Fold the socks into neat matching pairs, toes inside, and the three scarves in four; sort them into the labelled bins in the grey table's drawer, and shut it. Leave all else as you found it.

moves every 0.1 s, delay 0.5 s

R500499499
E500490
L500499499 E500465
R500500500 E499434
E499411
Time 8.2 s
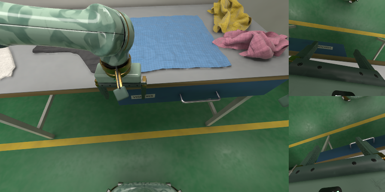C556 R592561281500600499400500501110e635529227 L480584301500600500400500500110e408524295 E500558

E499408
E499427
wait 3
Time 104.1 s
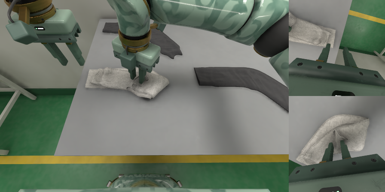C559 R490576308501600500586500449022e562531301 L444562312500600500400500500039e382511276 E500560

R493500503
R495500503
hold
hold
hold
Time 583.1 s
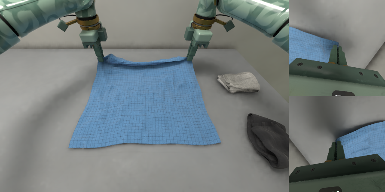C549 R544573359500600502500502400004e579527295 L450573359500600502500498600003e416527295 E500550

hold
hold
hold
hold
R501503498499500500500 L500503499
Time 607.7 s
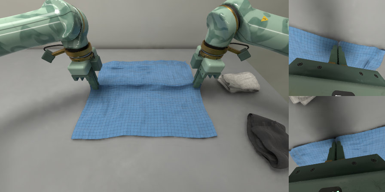C549 R545578327500600500500500400002e603530283 L451577325501600500500500600002e392528284 E500550

R500472501501500500500 L500473500501500500500
R500473501502500500500 L500473500
R500473501 L500473500502500501500
R500473500501500500500 L500473500
R500473500 L499473500501500500500
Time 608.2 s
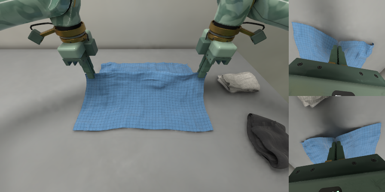C549 R545564327499600501500501400002e602522283 L451564326501600501500499600002e393519283 E500550

R500474500502500500500 L500474500501500500500
R500476499 L500476500501500500500
R500477499501499500500 L500477499501500500500
R500479499501499499500 L500479499502500500500
R500481500 L500481499
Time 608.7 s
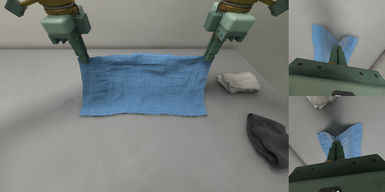C549 R545549328499600503499503400002e600513282 L451549327500600503500497600002e395510282 E500550

R500483499501500500500 L500483499
R500486499 L500486499
R500492499501500500500 L500492499501500500500
hold
hold
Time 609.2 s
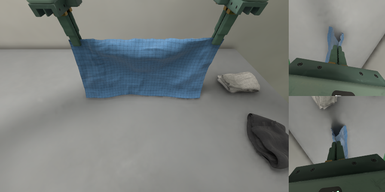C549 R545536328500600505500505400002e597505280 L451536327500600506500494600002e398503280 E500550

hold
hold
hold
hold
hold
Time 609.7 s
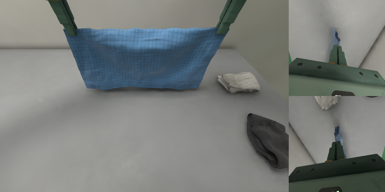C549 R545532328500600507500507400002e596503279 L451531327500600507500493600002e398500279 E500550

hold
hold
hold
hold
hold
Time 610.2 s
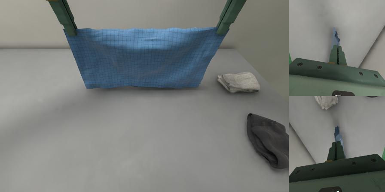C549 R545532328500600507500507400002e596503279 L451532327500600507500493600002e398500279 E500550

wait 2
R500502496501500500500 L500503497
R500506492502501500500 L501507495502500500500
R500509490502501500500 L501509492
R500511488502500500500 L500510490502500500500
R500512487502500500500 L500512489503500500500
R500511486502500500500 L500512488
R500511486502500500500 L499511487501500500500
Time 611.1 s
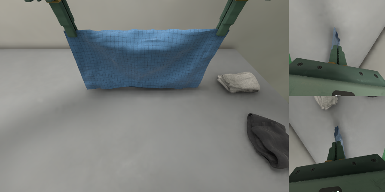C549 R545533326500600508499508400002e598505279 L451533326500600508500492600002e397501279 E500550

R500510487502500500500 L500510486502500500500
R500509488 L500509487
R500507490 L500507490501500500500
R500504494500500500500 L500504494
hold
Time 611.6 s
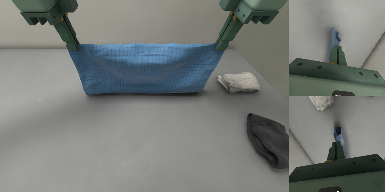C549 R545540320500599513499513401002e604510277 L451540320500599512500488599002e392505277 E500550

hold
hold
B497500500
B486500500
B471499499
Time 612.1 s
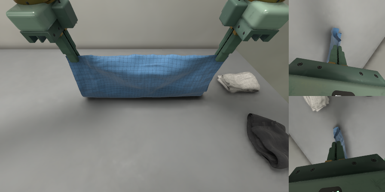C549 R545543316500599514499514401002e606512276 L451543316500599514500486599002e389507275 E500550

B459499498
B455499499
B460499499
R500502502500500500500 B474500499
hold
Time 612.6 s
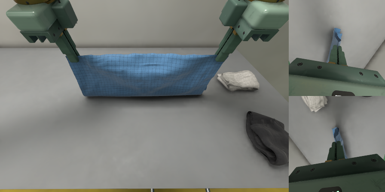C549 R545543315500599513499513401002e606512275 L451544315500599513500487599002e389506274 E500550

R500500502
hold
hold
hold
hold
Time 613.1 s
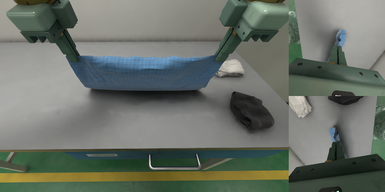C549 R545543316500599514499514401002e606513277 L451543316500599514500486599002e389507276 E500550

hold
hold
hold
hold
hold
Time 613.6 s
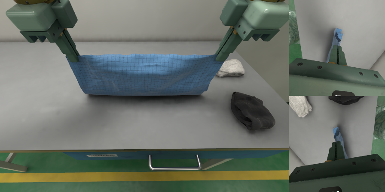C549 R545543316500599514499514401002e606512276 L451543316500599514500486599002e389507275 E500550

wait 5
R500499501 L500499501 B498500500
R500499504 L500499504 B496500500
R500499506 L500499506 B493499501
R500500508 L500500509 B491499501
R500499510 L500499511 B489499501
R500499512 L500499512 B488499500
R500499513 L500499513 B487499501
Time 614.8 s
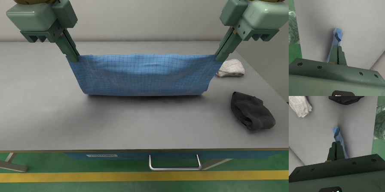C549 R545543316500599514499514401002e606512276 L451543316500599514500486599002e389507275 E500550

R500499513 L500499514 B486499501
R499499514 L500499514 B485499501
R499499514 L500499514 B485499501
R500500513501501500500 L500499514501501500500 B486499501
R500500512 L500500513 B487499501
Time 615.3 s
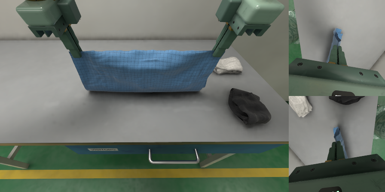C549 R545543322500599514499514401002e603512278 L451543323500599513500487599002e392508278 E500550

R500499511 L500500511 B488499501
R500499509 L500499509 B490499500
R500499506 L500499507 B492499500
R500500504 L500500505 B495500500
R500499502 B497500501
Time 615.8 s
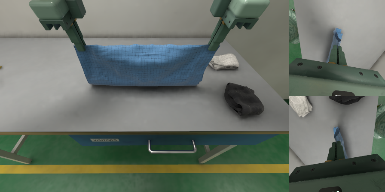C549 R545543330500599514499514401002e600512280 L451543331500599514501486599002e396509281 E500550

R500499501
hold
L500499500
hold
L500499499
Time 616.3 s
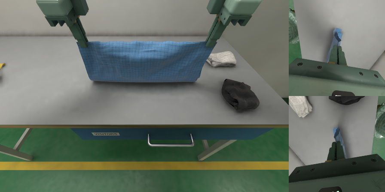C549 R545543334500599514499514401002e598511282 L451543335500599514501486599002e397510283 E500550

hold
hold
hold
hold
hold
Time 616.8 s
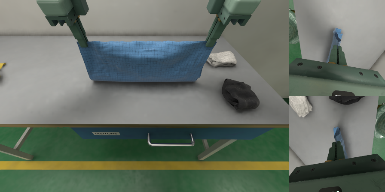C549 R545543334500599514499514401002e598511282 L451543335500599514501486599002e398510283 E500550

R500502496 L500502496
R500506493501500500500 L500506493501500500500
R500508492 L500508491
R500509491501500500500 L500508490501500500500
R500510490501500500500 L500509489502500500500
R500510489502500500500 L500510488
R499511488 L500511488501500500500
R500512487501499500500 L500512487502500500500
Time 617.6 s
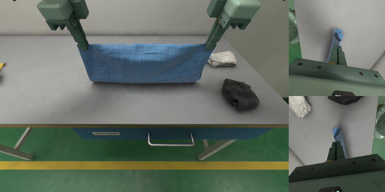C549 R545545332500599515499515401002e600513281 L451546333500599515501485599002e395511282 E500550

R500514487501499500500 L500513486
R500514486501500500500 L500513486501500500500
R500514486501500500500 L500514486501500500500
R500514485501500500500 L500514485
R500514484 L499514485501500500500
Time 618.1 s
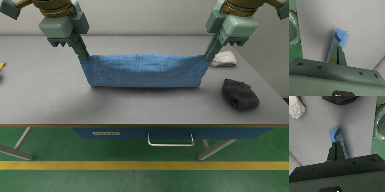C549 R545552326500598518499518402002e605518279 L451552327500598519501481598002e391514280 E500550

R500514485501500500500 L500514485
R500515485 L500515485501500500500
R500515485 L500515485
R500514484501500500500 L500514484
R500514484 L500514484501500500500
